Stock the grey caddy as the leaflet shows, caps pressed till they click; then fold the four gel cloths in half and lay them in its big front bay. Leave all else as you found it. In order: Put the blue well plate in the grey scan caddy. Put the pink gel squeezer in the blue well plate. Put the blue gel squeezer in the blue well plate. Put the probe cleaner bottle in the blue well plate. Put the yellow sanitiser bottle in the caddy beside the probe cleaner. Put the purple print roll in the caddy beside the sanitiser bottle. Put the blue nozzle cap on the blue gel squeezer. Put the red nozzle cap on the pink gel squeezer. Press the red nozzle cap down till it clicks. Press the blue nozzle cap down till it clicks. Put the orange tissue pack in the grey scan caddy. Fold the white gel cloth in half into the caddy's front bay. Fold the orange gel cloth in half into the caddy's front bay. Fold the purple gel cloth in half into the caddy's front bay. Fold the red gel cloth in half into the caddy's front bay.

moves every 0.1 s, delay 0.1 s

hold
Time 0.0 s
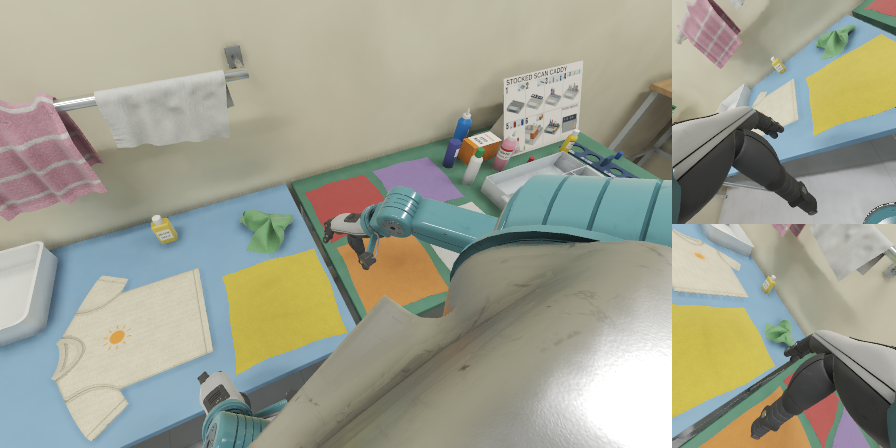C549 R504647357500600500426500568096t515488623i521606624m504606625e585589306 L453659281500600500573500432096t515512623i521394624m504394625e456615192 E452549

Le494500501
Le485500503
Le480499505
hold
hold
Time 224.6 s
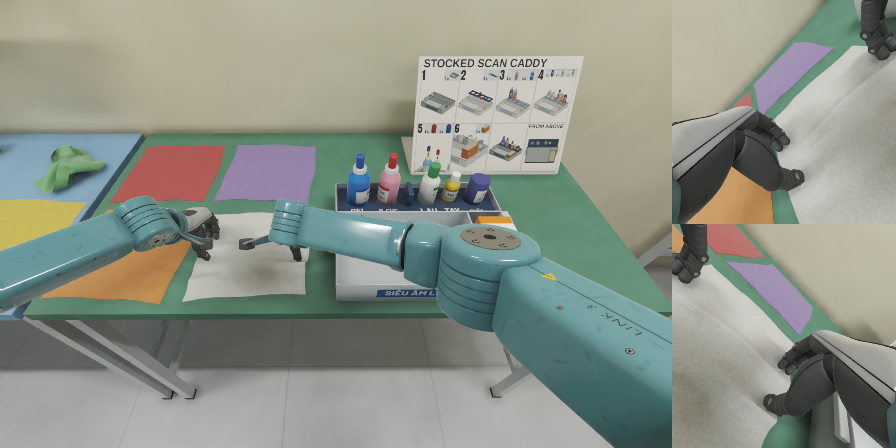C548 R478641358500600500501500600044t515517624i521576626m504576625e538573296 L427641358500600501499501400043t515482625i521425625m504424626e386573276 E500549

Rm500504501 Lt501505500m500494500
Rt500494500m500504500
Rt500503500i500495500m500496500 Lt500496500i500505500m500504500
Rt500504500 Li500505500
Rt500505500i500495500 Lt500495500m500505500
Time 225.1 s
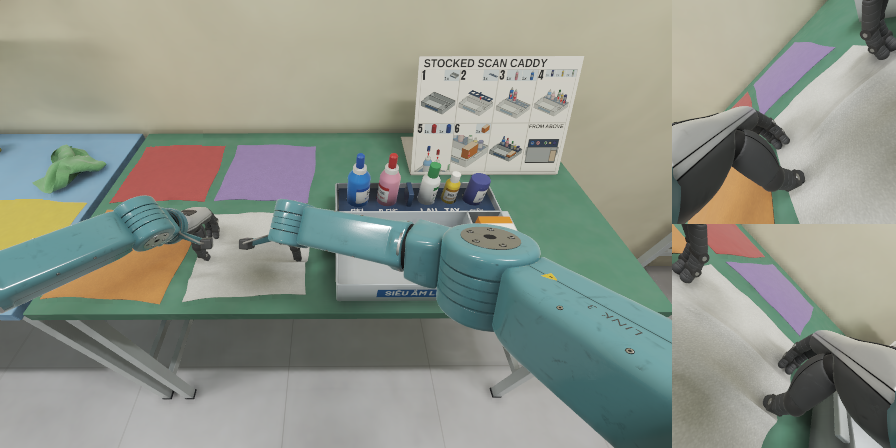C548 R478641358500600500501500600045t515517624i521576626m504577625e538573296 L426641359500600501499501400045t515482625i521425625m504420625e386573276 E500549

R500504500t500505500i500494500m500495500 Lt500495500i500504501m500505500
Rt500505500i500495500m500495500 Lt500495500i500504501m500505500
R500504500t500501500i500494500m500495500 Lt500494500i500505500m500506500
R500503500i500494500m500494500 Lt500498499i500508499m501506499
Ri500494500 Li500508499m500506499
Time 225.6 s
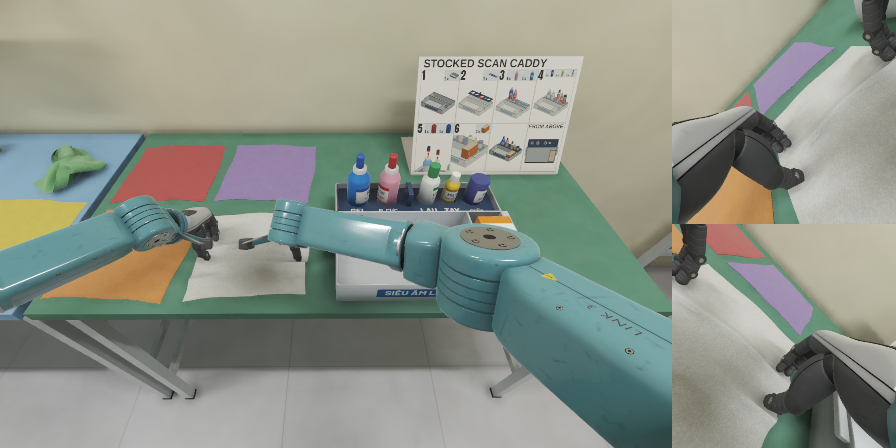C548 R477641358500600500501500600038t515517625i521568626m504573626e538573296 L427641358500600501499501400037t515481625i521431626m504428626e386573276 E500549

Ri500494500m500494500 L498504500i500506500m500505500
Ri500494500m500499500 Lt500499500i500505500m500504500
Ri500493499m500500499 L499503499i500505500m500505500
Ri500493499 Li500506500m500505500
Rt500506499i500495498m500498499 L499504499i500503499m500505500
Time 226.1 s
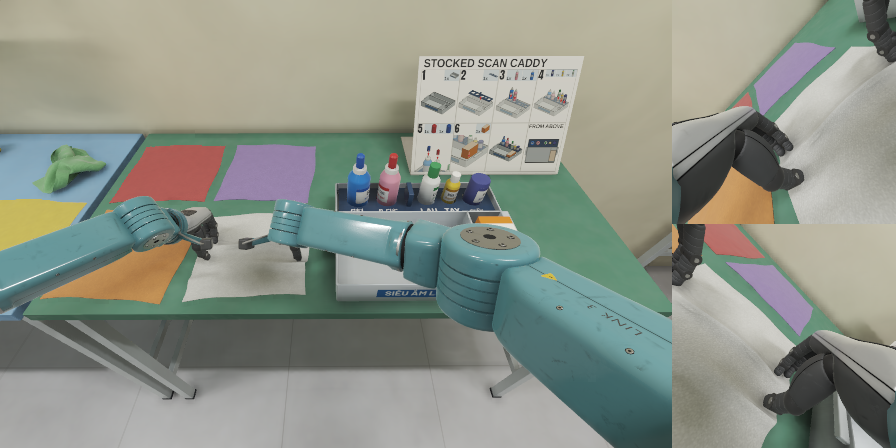C549 R478641358500600501501499600033t515518625i521561626m504571625e538573295 L427641358500600501499501400030t515481624i521437626m504435625e386573276 E500549

Rt501519496i499489496m500493498 Li500502499m500505500
Rt503530492i499484493m500489497 L499505498m500505500
Rt504533489i499482492m500489497 Lm500505500
R500502501t503522492i499486494m500491498 Lm500505500
Rt503520492i500484493m500494499 Lm500505500
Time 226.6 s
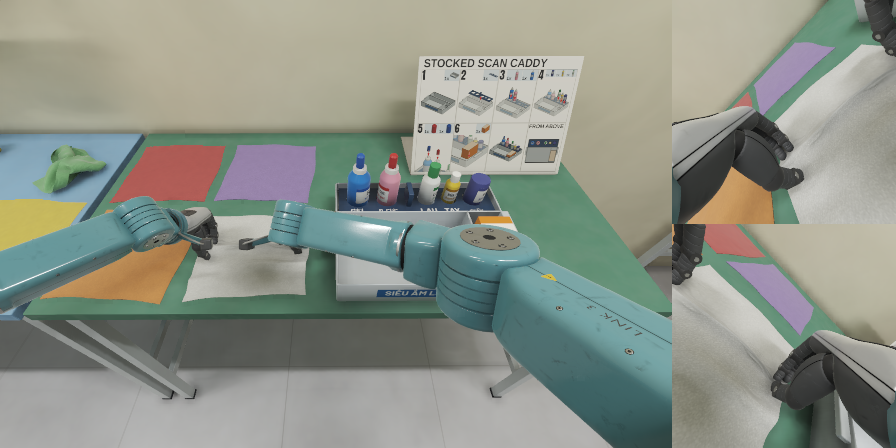C549 R477641357500600500501500600002t515537621i518550622m504559622e538573295 L426641358500600501499501400025t515481624i521439626m504442626e386573275 E500549

R501503499t504521491i502483492m500496499 L499504499t500497500i500501500m500501500
Rt503523490i500481492m500496499 Lt501486498i500508498m500504498
Ri499480492m500496500 L499504498t502473493i499515494m501508495
Rt503524490i498479491m500496500 Lt503463487i499521491m501512494
R500504499t503526488i497478489m500495499 Lt503471489m501510496
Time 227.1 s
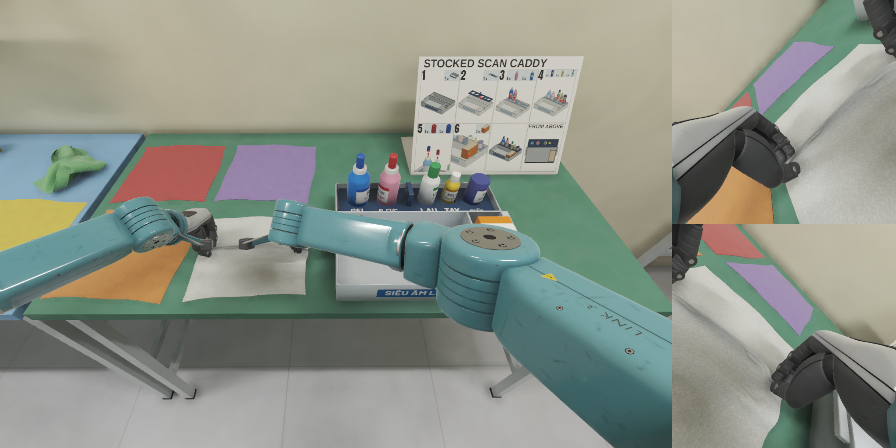C548 R478641358500600501501499600000t516536622i521548624m504553622e538573296 L426641358500600501499501400000t516464622i521450622m504449623e386573276 E500549

Rt503528488m501495499 L500501501
R501504499t503529487i497478488 L500502501t501477491i494512495m500508497
Rm500495498 Lt501476490m500509497
Rt503530486i497478488 Lt501475489i493514494m500510496
Lt501475489i494516493m501509497
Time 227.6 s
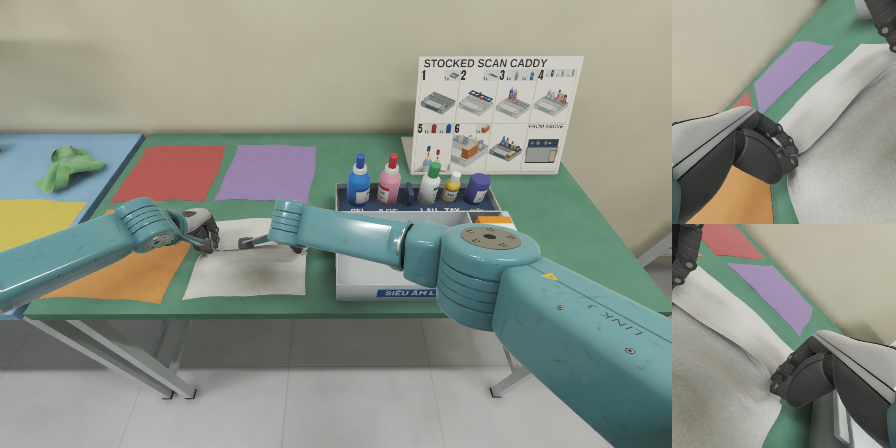C548 R477641358500600501501499600000t516536623i521547625m504551622e538573296 L426641358500600501499501400000t518463622i525451623m505454623e386573276 E500549

Rm501495498 Lt502474488i494517492
Rm501495498 Lt503473488i496519492m502508497
Lt503471488i497520491
Lt503470487i497520490
Lt504469486i498521489
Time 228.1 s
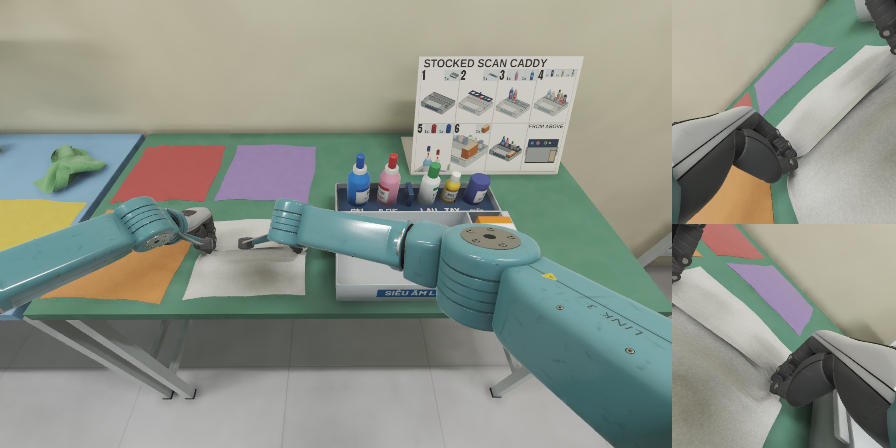C548 R477641358500600500501500600000t516536623i521547625m504550622e538573296 L426641359500600501499501400000t515464623i521452625m504457624e386573276 E500549

L499505499t504469485i497521489m501508495
R501504499 L499504499
R501503499t503530487 Lt503469486i497521489
R501502499t503527489i497482490m500496498 L499503498t503472488i497517491m500506496
R501501497t501517495i499492496m500499500 L499502497t501481494i498507496m500500498
R501500496t499501500i500509500m500509502 L499501496t500496500i499492501m499489501
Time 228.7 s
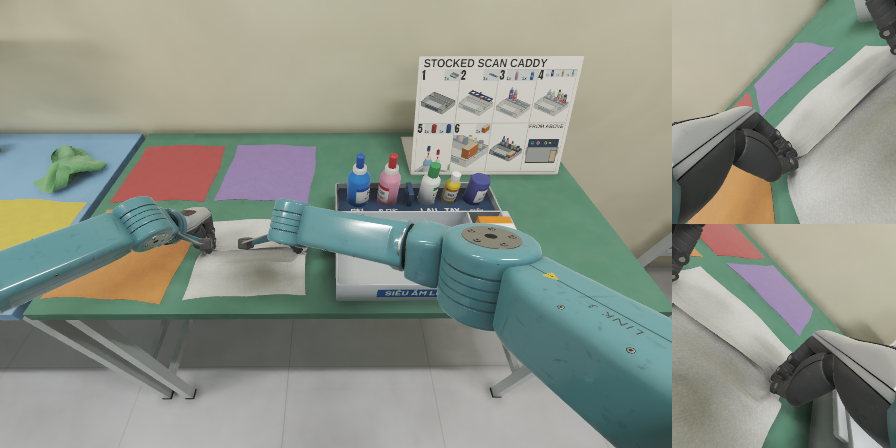C549 R477641357500600500501500600000t516537623i522548625m504550623e538573296 L426641358500600501499501400000t516464624i522452625m506455625e386573275 E500549

R500500495t499494501i500513501m500511502 L500500494t499504501i500488501m498487501
R500500495t500495501i499511500m500509502 L500500494t498504501i500492500m498487501
R500498495t500493501i499509500m500506501 L500498495t499507500i500492499m499490500
R500498495t500495501m500504501 L500498496t499504500i500497500m500495500
R500499496t500491500i500508500m500508500 L500499496t500508500i500493500m500493500
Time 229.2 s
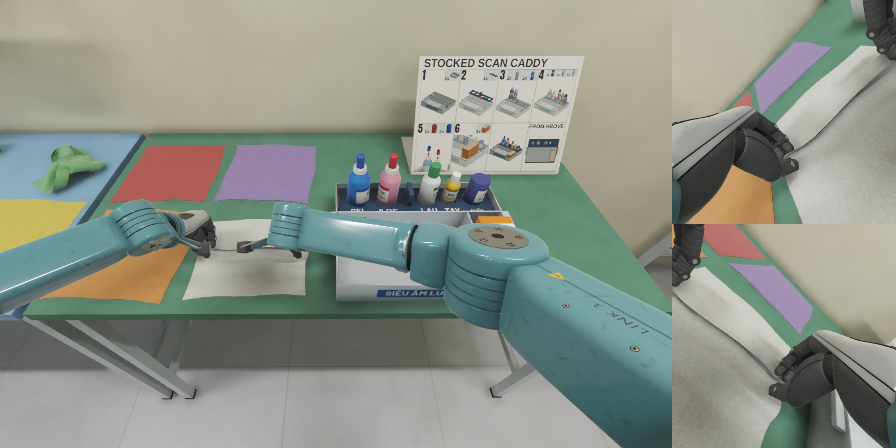C549 R478640354500600500501500600015t515532624i521563625m504562625e540573296 L426640355500600501499501400013t515467624i521439625m504439625e384573274 E500549

R500500497t500492500i500508500m500508500 L500500496t500510500i500491500m500491500
R500500497 L500500497
Rt500497500
hold
hold
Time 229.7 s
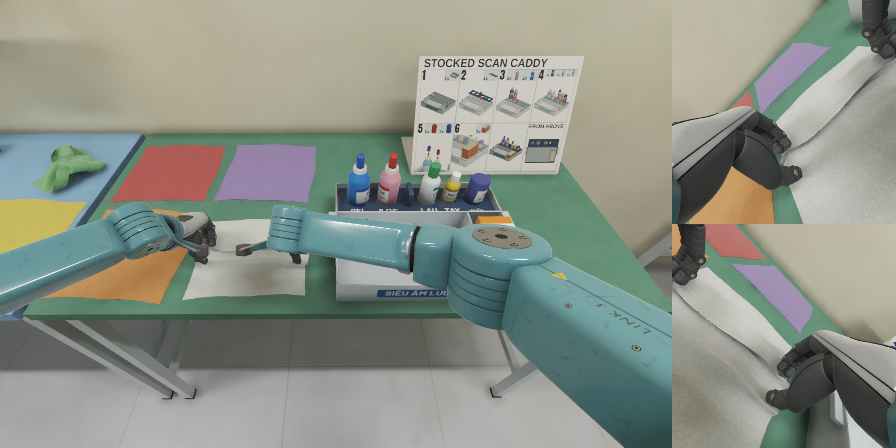C549 R478640353500600500501500600033t515523624i521571625m504571625e541573296 L426640354500600501499501400033t515477624i521429625m504429625e383572273 E500549

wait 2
R500501499 L500502499
R500504498 L500504498
R500505498 L500505498
R500504500t500501500m500499500 L500504499
R500503499t500506500i500496500m500495500 L500504499t500495500i500504500m500505500
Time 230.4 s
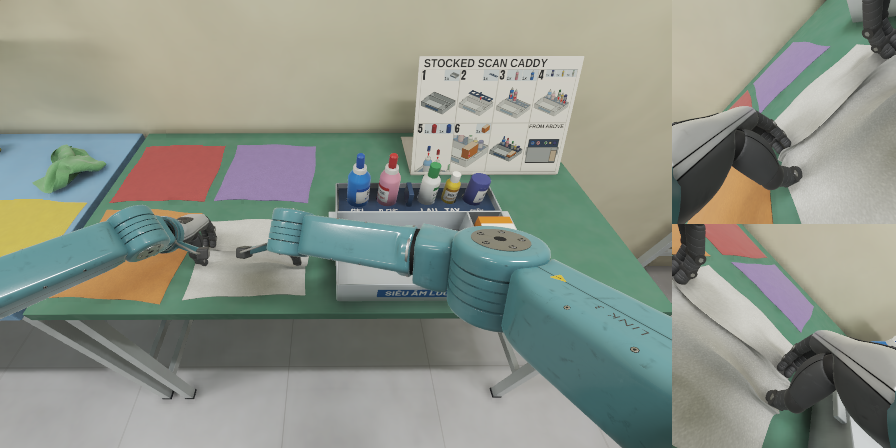C549 R478641353500600500501500600032t515523624i521571625m504571625e541574296 L426641354500600501499501400033t515477624i521429625m504429625e383573272 E500549

L500505498
R500502498t500505500i500496500m500494500 L500504497i500504500
R500503498t500505500i500496501m500494500 L499504497t501495500i500505500m500505500
R500503497t500505500i500496501m500494500 L499504497t501495500i500505500m500505500
Rt500506500i500495500m500494500 L499504496t501495500i500506500m500505500
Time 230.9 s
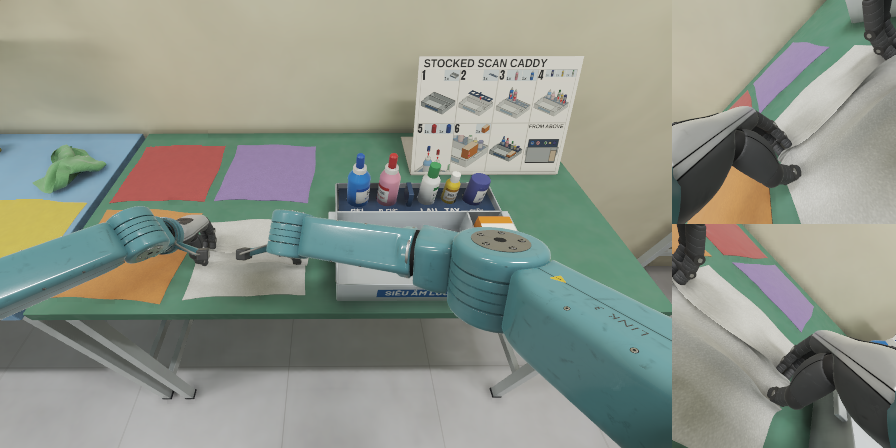C549 R477641352500600500501500600021t515529625i521565626m504565626e541574296 L426641353500600501499501400025t514474625i521432626m504436625e383573272 E500549

R500504497t500506499i500492499m500498499 L499505496t501494500i500502500m500505500
R500504496t500506499i500493499 L499505496t501494500m500505500
R500503495t500505500i500494500 L499505495t500494500m500505500
Ri500495500 Lt500494500i500502499m500506500
R500503498t500503500i500495500m500499500 L500505497t500493500m500506500
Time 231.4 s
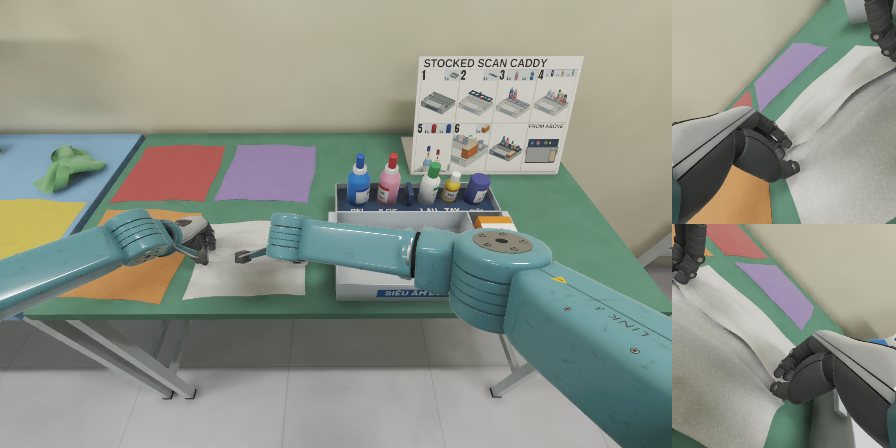C549 R477641351500600501501499600009t515537624i521557626m504564625e542575296 L426641352500600502499502400016t515468625i521431626m504442626e382573271 E500549

Rt500505500i500493499 Lt500493499m500506499
Rt500505500i500497499 L499504498t501492499m501507499
Rt500506500 Lt501497499m501507499
R500504499t500508499 Lm500506500
Rt501505499i500496499m500499500 Lt501489497i500505499m500503498
